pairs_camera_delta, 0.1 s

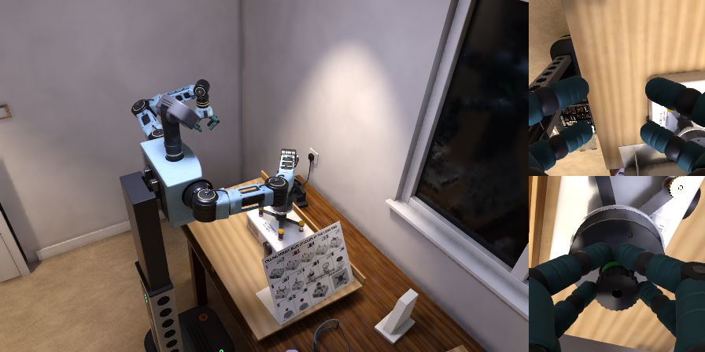R 101 90 1947, -2 80 60, -65 44 -62, 0, tips 19 -11 127, 19 6 125, -19 24 130, -19 -24 131. L -291 -224 2017, -2 80 60, 93 -21 31, 35, tips 19 25 110, 19 -25 110, -19 -25 110, -19 25 110. Base. Camera 1607, 3 -80 -60

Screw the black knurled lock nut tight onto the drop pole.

R: position x=+0 y=+6 z=+4 grip=+1 thumb thumb_x=+0 thumb_y=+0 thumb_z=-1 index index_x=+0 index_y=+0 index_z=-1 middle middle_x=+0 middle_y=-20 middle_z=-7 ring ring_x=+0 ring_y=+21 ring_z=-7 | L: position x=+0 y=+0 z=+0 rotation rx=+0.1 ry=+0.0 rz=+0.0 grip=+1 thumb thumb_x=+0 thumb_y=+1 thumb_z=+0 index index_x=+0 index_y=+0 index_z=-1 middle middle_x=+0 middle_y=+0 middle_z=+0 ring ring_x=+0 ring_y=+0 ring_z=+0 | base forward=+0 left=+0 turn_left=+0.0
